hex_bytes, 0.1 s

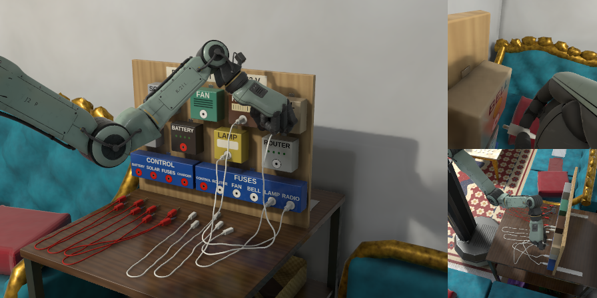R 136 395 1358, 24 92 30, 83 -3 -56, 0, tips 21 43 129, 24 68 132, 8 55 75, -14 52 67. Base. Camera 694, 0 31 95, 100 1 0

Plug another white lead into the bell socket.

81580380C800800800FFF80D81A7F38007F37F3800800800800800800800800800
